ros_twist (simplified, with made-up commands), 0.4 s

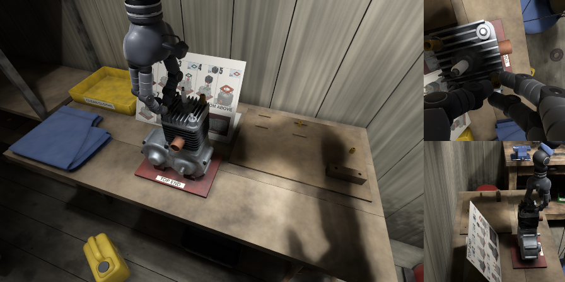R 507 217 303, -1 1 -100, -91 42 1, 0, tips 0 -12 175, 15 14 178, -15 2 174. Base. Camera 134 15 607, 66 15 -74, 21 -98 0

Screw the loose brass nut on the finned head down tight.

twist: {linear: {x: -0.006, y: 0.003, z: 0.001}, angular: {x: 0.00, y: -0.01, z: 0.80}}
gripper: {position: 0.007}
thumb: {thumb_x: 0.000, thumb_y: -0.027, thumb_z: 0.006}
index: {index_x: 0.000, index_y: 0.029, index_z: 0.006}
middle: {middle_x: 0.000, middle_y: 0.020, middle_z: 0.003}
cmd_vel: {linear: {x: 0.000, y: 0.000}, angular: {z: 0.000}}
